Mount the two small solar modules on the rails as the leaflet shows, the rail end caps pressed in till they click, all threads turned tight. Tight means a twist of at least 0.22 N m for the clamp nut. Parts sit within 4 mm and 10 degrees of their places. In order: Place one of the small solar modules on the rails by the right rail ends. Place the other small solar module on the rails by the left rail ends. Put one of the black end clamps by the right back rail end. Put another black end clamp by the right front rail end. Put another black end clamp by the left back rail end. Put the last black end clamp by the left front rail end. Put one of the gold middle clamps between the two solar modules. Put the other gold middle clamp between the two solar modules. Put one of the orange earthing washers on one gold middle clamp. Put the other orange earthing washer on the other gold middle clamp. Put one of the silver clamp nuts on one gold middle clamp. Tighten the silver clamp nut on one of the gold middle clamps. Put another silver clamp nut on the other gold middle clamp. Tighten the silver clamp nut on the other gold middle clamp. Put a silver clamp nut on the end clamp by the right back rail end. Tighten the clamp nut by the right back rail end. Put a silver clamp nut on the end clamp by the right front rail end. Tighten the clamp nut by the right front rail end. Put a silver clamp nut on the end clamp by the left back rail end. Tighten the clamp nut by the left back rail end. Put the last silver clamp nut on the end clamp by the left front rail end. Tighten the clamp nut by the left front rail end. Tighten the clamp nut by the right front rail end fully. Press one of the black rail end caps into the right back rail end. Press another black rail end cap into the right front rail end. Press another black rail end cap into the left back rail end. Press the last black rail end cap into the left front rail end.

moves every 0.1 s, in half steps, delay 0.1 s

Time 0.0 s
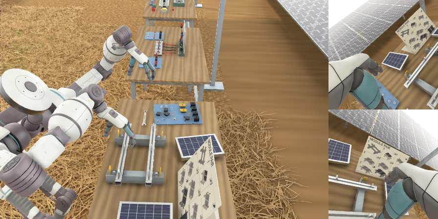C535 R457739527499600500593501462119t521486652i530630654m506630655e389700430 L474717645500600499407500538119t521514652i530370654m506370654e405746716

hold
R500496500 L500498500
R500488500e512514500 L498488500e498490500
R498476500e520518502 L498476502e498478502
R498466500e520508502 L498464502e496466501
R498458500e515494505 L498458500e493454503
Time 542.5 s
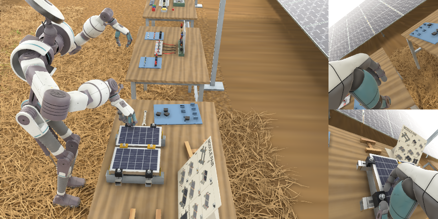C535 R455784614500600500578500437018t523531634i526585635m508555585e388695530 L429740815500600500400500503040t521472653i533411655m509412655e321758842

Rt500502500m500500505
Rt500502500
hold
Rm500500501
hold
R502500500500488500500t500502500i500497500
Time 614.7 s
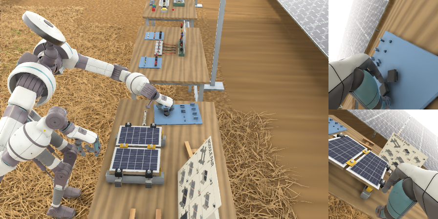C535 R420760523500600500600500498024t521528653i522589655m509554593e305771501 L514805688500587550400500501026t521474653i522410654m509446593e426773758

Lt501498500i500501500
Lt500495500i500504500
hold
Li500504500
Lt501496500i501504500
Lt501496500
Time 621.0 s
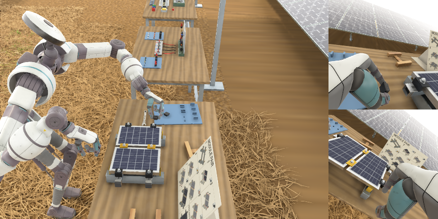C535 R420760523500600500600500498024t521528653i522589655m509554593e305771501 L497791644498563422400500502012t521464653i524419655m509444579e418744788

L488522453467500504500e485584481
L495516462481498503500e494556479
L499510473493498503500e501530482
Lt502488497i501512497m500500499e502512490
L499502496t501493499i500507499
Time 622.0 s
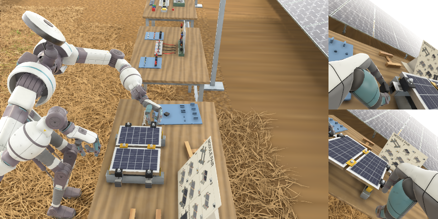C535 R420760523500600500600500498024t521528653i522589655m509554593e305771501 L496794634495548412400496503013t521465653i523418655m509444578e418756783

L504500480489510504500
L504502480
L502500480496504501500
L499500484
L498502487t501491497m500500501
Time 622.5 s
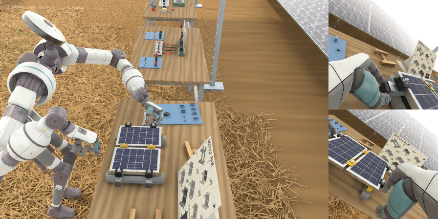C535 R420760523500600500600500498024t521528653i522589655m509554593e305771501 L496794630489542410401494509014t521465653i523419655m509444578e421754780

L498502489t502489497i502509498
Lt502487497i502511497
Lt502486497i502513497
Lt502485496i502516496
Lt503479494i503521494
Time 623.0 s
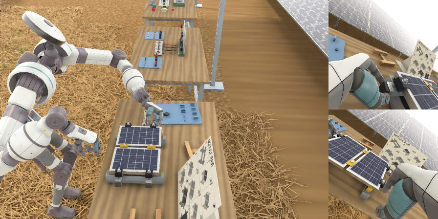C535 R420760523500600500600500498024t521528653i522589655m509554593e305771501 L496794629490542410401494509012t521464653i523418655m509444579e421755780

L496502489t505467488i506533487m500500501
L497502483t506462484i507539483
L498500479500500500500t506461484i504540482
L496498475i502539483m500500499
L495502473i505538484
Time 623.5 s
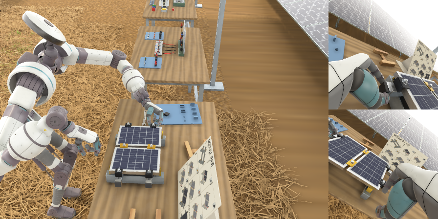C535 R420759524500600500600500498024t521528653i522589655m509554593e305771501 L497794628490542410400494508011t519464653i524420654m509444580e421756779

L495504469t507460483i507538483
L495504471
hold
hold
L495504483
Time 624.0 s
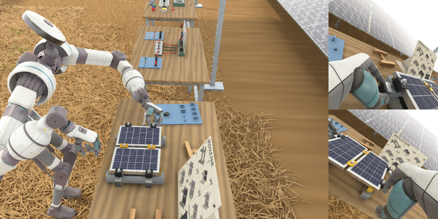C535 R420759524500600500600500498024t521528653i522589655m509554593e305771501 L497794627490543410400494508012t518464652i523421654m509444579e422756778

L496504491e504494499
L496504497e502492502
L495504503
L495504505
L497504506
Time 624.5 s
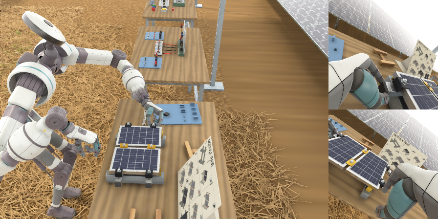C535 R420760523500600500600500498024t521528653i522589655m509554593e305771501 L496794627490542410401494509011t519464652i523420654m509444579e422755779

L497504506
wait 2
Lt503479494i504520494
Lt499500500i500501500
Lt500501500i500499500
hold
Lt500500499
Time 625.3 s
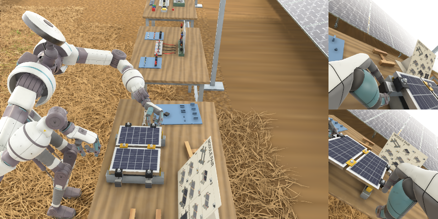C535 R420760523500600500600500498024t521528653i522589655m509554593e305771501 L496794628490542410401495509015t520466653i523417655m509444579e421755780

Lt500501500i500501500
Lt500505500i499497499m500500501
Lt501508500i499494499m500501506
Lt501506500i498493499m500502509
Li499497501m500502509
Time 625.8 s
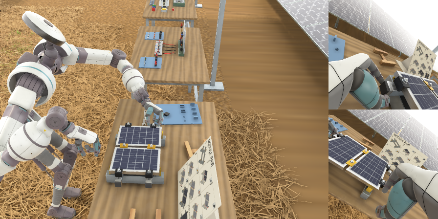C535 R420760523500600500600500498024t521528653i522589655m509554593e305771501 L496794629490542410401494509023t520472653i522412654m509445582e421755780

Lt501500501i500500501m500500507
L500500498i500502501m500499505
Li500502500
L498500498
L500500502m500500501
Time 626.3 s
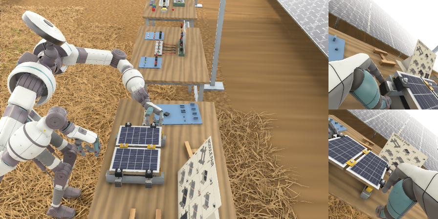C535 R420760523500600500600500498024t521528653i522589655m509554593e305771501 L496794628490542410401494509024t521473653i522411655m509446592e421755780

L501500508
L501496518
L499488526
L499472528
L500456522
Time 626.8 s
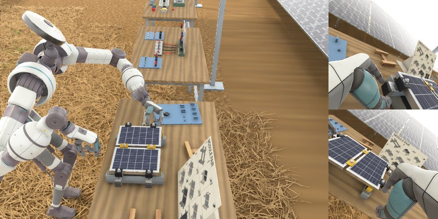C535 R420760523500600500600500498024t521528653i522589655m509554593e305771501 L496793632490542410401494509024t521473653i522411655m509446593e420751783

L503444517502500498500
L504438513509502496500
L509434520519502487500t501502500i500498500e514410515
L513432529533504477500
L518442538544506469500t500501500i500499500
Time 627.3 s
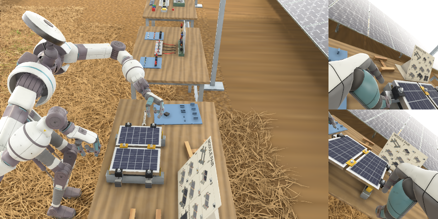C535 R420760523500600500600500498024t521528653i522589655m509554593e305771501 L497779637491548413400498509024t521473654i522411655m509446593e421738787

L521454542551508465500
L520476544557508466500
L522486545559510468500
L522492545560512470500e510400479
L522496545562512473500e511400472
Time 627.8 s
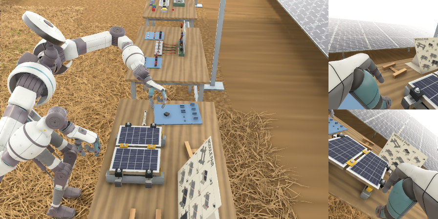C535 R420760523500600500600500498024t521528653i522589655m509554593e305771501 L503770651508585447405523522026t521474654i522410655m509446593e423706786

Re498498500 L523496543563514475500e512406466
L523498543563514477500e514412456
L523502543564516481500
L524500545564516485500
L522512545563516489500e515424440
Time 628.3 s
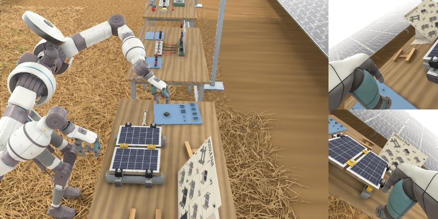C535 R420760523500600500600500498024t521528653i522589655m509554593e305771501 L510770665524597498415522548026t521474653i522410655m509446593e426684776

L523528543563516491500e522460443
L520546534554514493500e528502456
L516564525537510499500e528524467
L509572516522506500500e525530474
L501572506e521542487
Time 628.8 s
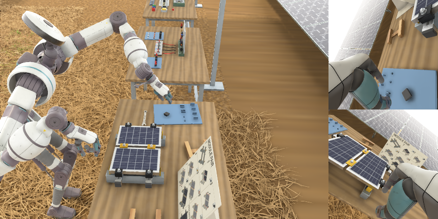C535 R420760523500600500600500498024t521528653i522589655m509554593e305771501 L515781676531588536423501563026t521474653i522410655m509446593e432683766

L498556500e513552504
L498540500e508550510
L500524500e504538509
hold
hold
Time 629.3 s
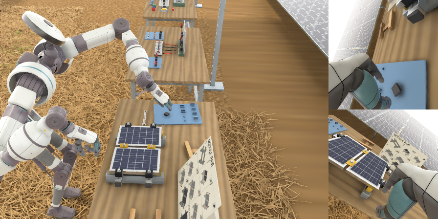C535 R420760523500600500600500498024t521528653i522589655m509554593e305771501 L515792676531587539423500563026t521474653i522410655m509446593e435693767

hold
hold
L500512500
L502524500
L504538499
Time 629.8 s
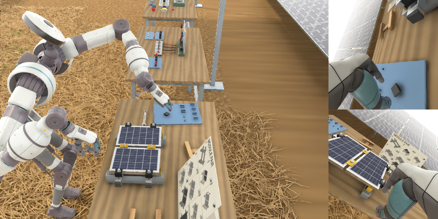C535 R420760523500600500600500498024t521528653i522589655m509554593e305771500 L515792676531587538423500564026t521474653i522410655m509446593e435694767

L506542499
L502542498e510524490
L502532500e505514495
L500522500
L502510500
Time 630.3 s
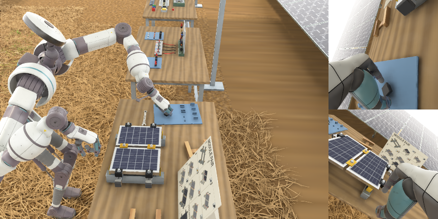C535 R420760523500600500600500498024t521528653i522589655m509554593e305771500 L516803676531587539423499564026t521474653i522410655m509446593e437700765

hold
L500502500
L500502500
Lt500495500i500504500
Lt500494500i501506500
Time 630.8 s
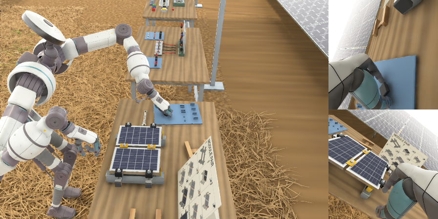C535 R420760523500600500600500498024t521528653i522589655m509554593e305771501 L516804676532587538423500564025t521473654i522410655m509446593e437701765

Lt500494500
Lt500495500i501507500
Lt500495500i501507500
Lt500496500i501507500
Lt500495500i501509500
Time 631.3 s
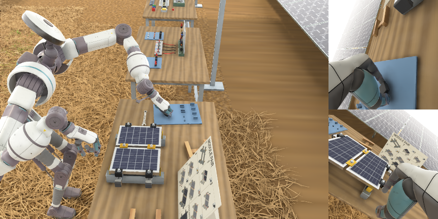C535 R420760523500600500600500498024t521528653i522589655m509554593e305771501 L516804675532587538423500564015t521465654i522415656m509446593e437701765

Lt500498499i501507498
Lt501491497i502513496m500500497
Lt502484495i503518494m500501496
Lt502481495i503519495
Lm500500496
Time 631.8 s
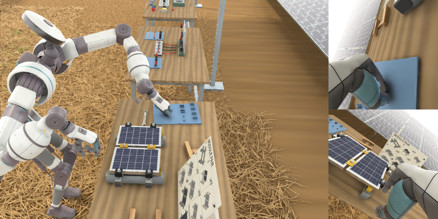C535 R420760523500600500600500498024t521528653i522589655m509554593e305771501 L516804675532587538423500564011t521464653i523418655m509446589e437701765

Lm500500496
Lm500500496
Lm500500496
L500500502
L500494502m500500496
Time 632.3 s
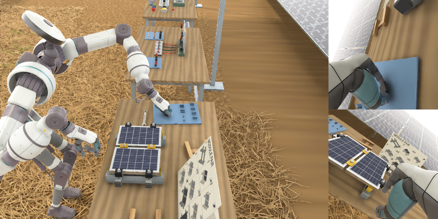C535 R420760523500600500600500498024t521528653i522589655m509554593e305771501 L516804676532587538423500564011t521464653i523418655m509446584e437701765

L502484500t502485496i503516496
L502470498t501490498i501510498m500499497
L495462495495498503500t501492498i501508498
L483462491488494508500i501509498m500498498e490476512
L467470482479488515500e489482518
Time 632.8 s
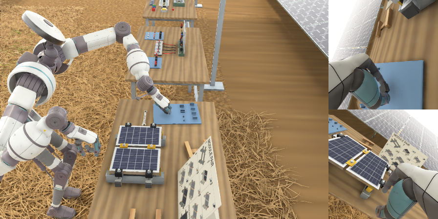C535 R420760523500600500600500498024t521528653i522589655m509554593e305771501 L515797675529589535422500562013t521464653i523418655m509445579e435697767

L450478471467482525500e485498526
L437480464456478529500e478514541
L430484461450476532500t501490497i501511497e475528548
L426492462446474531500t502488497i502512497e469538557
L424492460444474529500t502486496i502514496e467548557
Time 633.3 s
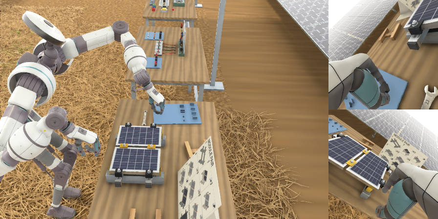C535 R420760523500600500600500498024t521528653i522589655m509554593e305771501 L499793665504600506412501548013t521465653i523418655m509444578e431699774

L424490460442474526500t502484496i502515496e463556560
L420496461441474524500t502482495i502517495e458572562
L420494461440474520500e452584562
L420498461440476518500
L422502461441476514500i503517495e446610549
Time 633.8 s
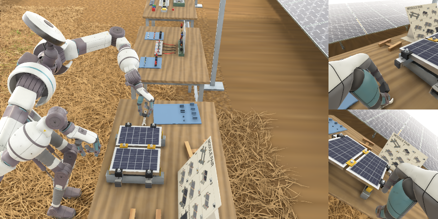C535 R420760523500600500600500498024t521528653i522589655m509554593e305771501 L477790652489586450403501523013t522464653i523419655m509444578e419720792

L422504461441476512500e448606539
L424508460441478510500e450608528
L434518458448480507500e459612511
L451522457459484503500e470606495
L469520456473492501500e487586481
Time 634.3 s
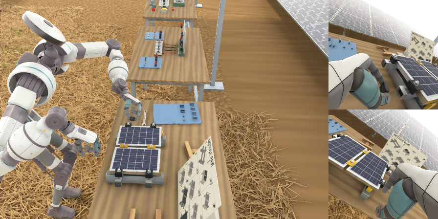C535 R420759523500600500600500498024t521528653i522589655m509554593e305771501 L460792640497555416400500504013t522464653i523419655m509444578e409746797

L485516459484496499500e498564475
L495510469t502486497i501513497
L499504482t502488497i501511497
L499504492t502491498i500507498
Li501508498
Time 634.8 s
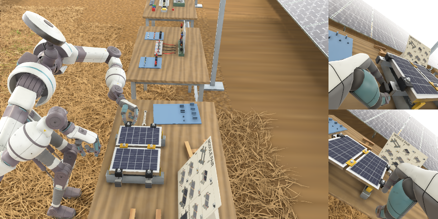C535 R420760523500600500600500498024t521528653i522589655m509554593e305771501 L458794633499549413400501502013t522464653i523418655m509444578e409755793

L500500500
hold
L502500500498500500500
L502500502494500499500
L504502503490500498500
L504502503488500498500
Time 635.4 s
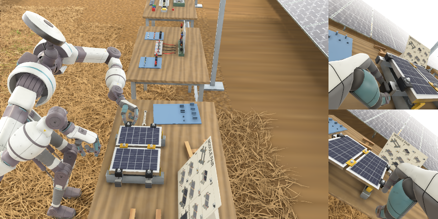C535 R420760523500600500600500498024t521528653i522589655m509554593e305771501 L458794633499546411400501502013t522464653i523418655m509444578e407758793

L504500503490498498500
hold
hold
L500500500
hold
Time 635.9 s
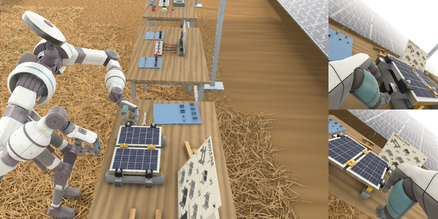C535 R420760523500600500600500498024t521528653i522589655m509554593e305771501 L459794634500542409400502501013t522464653i523418655m509444578e405761794

L500500500502500498500
L500500498506502499500
L499498496511502498500
L499498494515502497500
L500500490515502497500e532464490
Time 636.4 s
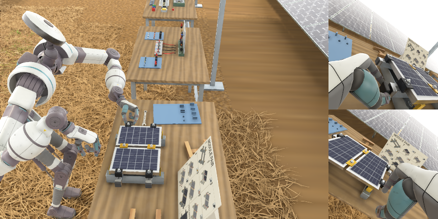C535 R420760523500600500600500498024t521528653i522589655m509554593e305771501 L459794633500548412400504502013t522464653i523418655m509444578e408758793

L501498486510502500500i501509498
L501500484t501491498
L500500488502500500500
L499500492
Lt501490498i502510498
